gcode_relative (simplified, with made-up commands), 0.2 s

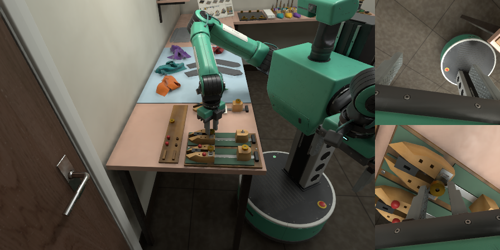R 510 -34 891, 0 0 -100, -96 -27 0, 32. L 398 399 1058, 0 0 -100, 0 -100 0, 110. Base. Camera 828 599 1492, -25 -74 -63, -93 37 -7

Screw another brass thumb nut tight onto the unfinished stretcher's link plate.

T1 G91 G1 X-0.1 Y0.1 Z2.8 A-0.1 B0.0 C20.4 S32.1
